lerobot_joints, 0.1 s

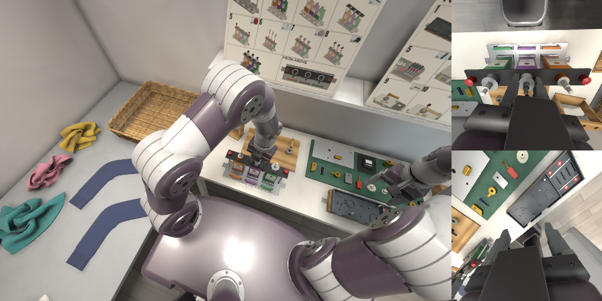R joints 33 23 13 107 1 37 -2, 376 -394 215, 0 1 -100, -53 -85 -1, 74. L joints -28 16 38 98 -1 27 -164, 374 26 153, 1 0 -100, 20 98 0, 32. Torso joints 760. Base. Camera 5 23 820, 47 19 -86, 36 -93 0
{"right_j1.pos": 33.3, "right_j2.pos": 23.5, "right_j3.pos": 12.8, "right_j4.pos": 106.9, "right_j5.pos": 0.7, "right_j6.pos": 36.7, "right_j7.pos": -1.6, "right_grip.pos": 78, "left_j1.pos": -27.5, "left_j2.pos": 16.2, "left_j3.pos": 38.0, "left_j4.pos": 98.1, "left_j5.pos": -0.5, "left_j6.pos": 27.2, "left_j7.pos": -163.6, "left_grip.pos": 34, "t1.pos": 759.8, "forward.pos": 0.0, "left.pos": 0.0, "turn_left.pos": 0.0}

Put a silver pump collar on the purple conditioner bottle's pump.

{"right_j1.pos": 33.3, "right_j2.pos": 23.5, "right_j3.pos": 12.9, "right_j4.pos": 106.9, "right_j5.pos": 0.7, "right_j6.pos": 36.7, "right_j7.pos": -1.6, "right_grip.pos": 78, "left_j1.pos": -27.6, "left_j2.pos": 16.2, "left_j3.pos": 37.9, "left_j4.pos": 98.1, "left_j5.pos": -0.4, "left_j6.pos": 27.4, "left_j7.pos": -163.8, "left_grip.pos": 22, "t1.pos": 759.8, "forward.pos": 0.1, "left.pos": 0.2, "turn_left.pos": 0.0}
